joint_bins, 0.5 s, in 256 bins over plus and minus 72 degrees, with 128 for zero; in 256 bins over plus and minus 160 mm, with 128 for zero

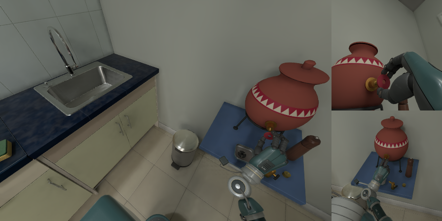R joints 13 30 -46 105 -93 -66 132, 571 -129 172, 100 0 -4, 3 -41 91, 29, tips 16 23 125, 24 67 126, 6 66 125, -10 42 56, -22 41 51. Torso joints 594. Base. Camera 119 43 597, 58 40 -71, 57 -82 0

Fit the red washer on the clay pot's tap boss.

130 126 127 125 125 127 131 37 128 128 128 128 128 128 128 128 128 128 128 128 128 128 128 128 128 128 128
